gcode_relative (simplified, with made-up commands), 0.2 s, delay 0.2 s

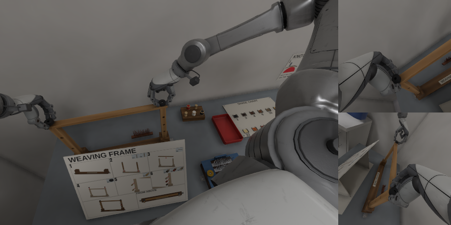R 489 -262 308, 1 1 -100, 59 81 1, 22, tips 15 31 134, 26 67 135, 7 70 135, -11 46 60. L 636 130 310, -1 0 -100, -93 38 1, 27, tips 15 -28 133, 26 -71 135, 7 -72 135, -11 -46 60. Base. Head -34 49. Camera 120 -45 735, 54 -37 -75, -56 -83 0

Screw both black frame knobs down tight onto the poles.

T1 G91 G1 X0.0 Y-0.5 Z-0.2 A0.0 B0.0 C0.0 S7.0
T2 G91 G1 X0.7 Y0.0 Z0.5 A0.2 B0.2 C21.1 S34.4
T2 M100 (index) 0.0 -1.1 0.0
T2 M100 (ring) 0.0 2.2 6.3
